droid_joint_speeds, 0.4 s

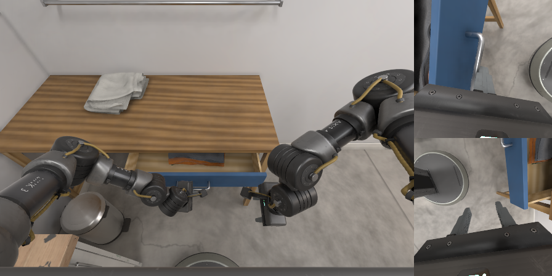R joints 83 21 -124 140 -66 -44 112, 318 -164 902, 17 14 -98, 99 -1 17, 55. L joints 58 17 -125 94 -9 -52 43, 441 61 727, 48 -25 -84, -87 1 -49, 0. Torso joints 830. Base. Head 0 52. Camera 124 1 1519, 62 0 -79, 0 -100 0

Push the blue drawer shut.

[0.00, -0.01, 0.00, 0.00, 0.00, 0.00, 0.01, 0.50, -0.03, -0.01, 0.04, -0.22, 0.24, 0.08, -0.28, 1.00, 0.000, 0.000, 0.000, 0.000, 0.00, 0.00]
